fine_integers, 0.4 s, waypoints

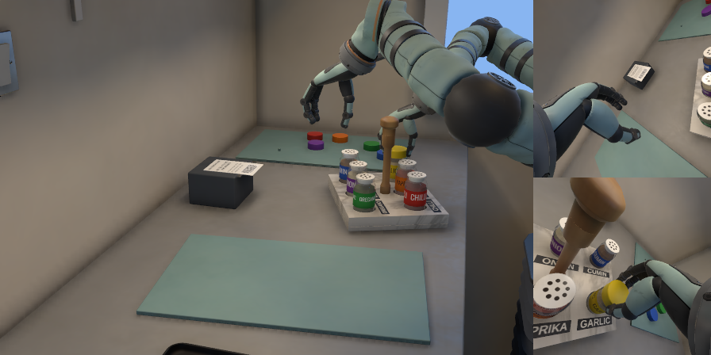R 482 -167 102, 1 0 -100, 96 -27 1, 36, tips 11 13 104, 22 63 105, 3 62 104. L 581 121 240, 2 -1 -100, -97 26 -2, 47, tips 13 -10 104, 20 -69 105, 6 -69 106. Base. Camera 370 1195 530, 27 -90 -35, -96 -29 -1
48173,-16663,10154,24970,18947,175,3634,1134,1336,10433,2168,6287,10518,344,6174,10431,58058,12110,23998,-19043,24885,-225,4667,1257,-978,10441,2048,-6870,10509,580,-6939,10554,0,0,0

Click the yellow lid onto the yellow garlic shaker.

48230,-16755,9430,25042,18990,15,2134,1314,3593,9928,1944,5104,10316,416,5128,10099,58296,12093,23909,-19047,24889,-180,4694,1263,-967,10441,2044,-6841,10510,576,-6979,10555,4,4,0
